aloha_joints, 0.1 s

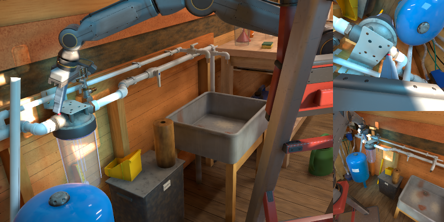R joints -79 60 48 -5 48 12, 224 885 967, 14 38 -92, -94 35 0, 0. Torso joints 661. Camera -871 644 1372, 91 -13 -39, -16 -98 -6
[-1.380, 1.053, 0.845, -0.085, 0.836, 0.207, 0.00, 0.661]

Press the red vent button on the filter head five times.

[-1.380, 1.051, 0.841, -0.085, 0.842, 0.206, 0.00, 0.661]
